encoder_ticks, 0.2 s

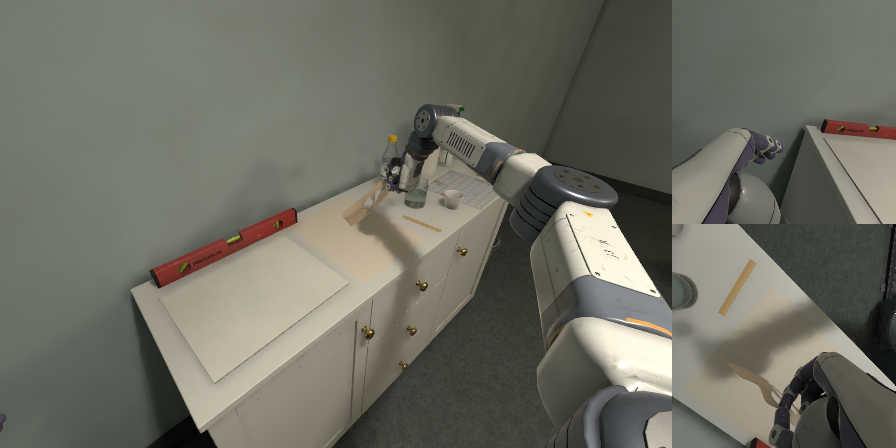R joints 90 58 -82 47 96 -74 153, 695 -566 301, 85 23 -48, -47 -12 -88, 0, tips 20 39 106, 20 50 108, 6 45 63, -10 43 56, -22 42 51. L joints -16 47 7 138 40 -46 69, 460 222 231, 35 -70 -63, -93 -35 -13, 96, tips 15 12 123, 21 -106 124, 4 -106 125, -13 -107 122, -28 -104 102. Torso joints 665. Base. Head -32 35. Camera 125 -47 684, 69 -43 -57, -53 -85 0
3068,2710,1115,2587,3136,1207,3791,0,20,39,106,20,50,108,6,45,63,-10,43,56,-22,42,51,1861,2578,2123,3613,2498,1521,2838,96,15,12,123,21,-106,124,4,-106,125,-13,-107,122,-28,-104,102,665,0,0,2048,1683,2446

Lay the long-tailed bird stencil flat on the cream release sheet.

3042,2644,1132,2500,3143,1253,3757,0,19,46,102,21,42,102,6,44,63,-11,43,55,-22,42,51,1861,2578,2123,3613,2499,1522,2838,96,15,12,123,21,-106,124,4,-106,125,-13,-107,122,-28,-104,102,665,0,0,2048,1684,2446
